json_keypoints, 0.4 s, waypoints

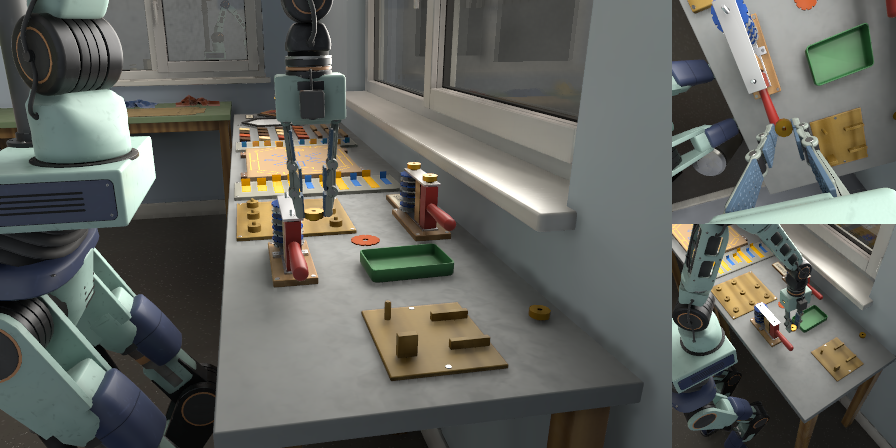R 359 -79 150, 1 -1 -100, 100 -5 1, 28. Base. Camera 268 -857 384, 15 93 -33, 99 -16 -1
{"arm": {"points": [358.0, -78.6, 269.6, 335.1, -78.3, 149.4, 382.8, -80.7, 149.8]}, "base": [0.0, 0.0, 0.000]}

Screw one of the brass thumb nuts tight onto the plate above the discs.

{"arm": {"points": [338.7, 68.4, 280.5, 317.7, 68.7, 160.5, 360.1, 68.2, 160.6]}, "base": [0.0, 0.1, 0.000]}
